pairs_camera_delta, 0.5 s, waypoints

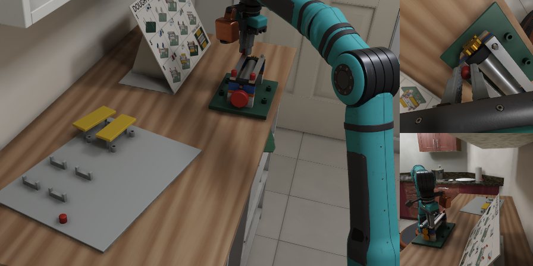R 144 -263 1655, -5 84 55, 69 43 -58, 15. Camera 807, 6 -83 -55

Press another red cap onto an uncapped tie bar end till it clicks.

position x=+1 y=-4 z=-4 rotation rx=+0.0 ry=-0.3 rz=-0.4 grip=+15
